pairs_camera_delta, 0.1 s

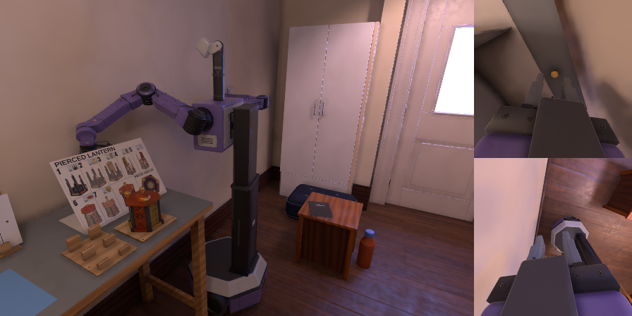R -137 -253 2027, -1 94 33, 100 3 -7, 36. L -670 85 1224, -1 94 33, -45 -30 84, 36. Base. Camera 607, 1 -94 -33

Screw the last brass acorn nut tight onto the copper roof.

L: position x=+14 y=+42 z=+31 rotation rx=+0.1 ry=-9.0 rz=-3.2
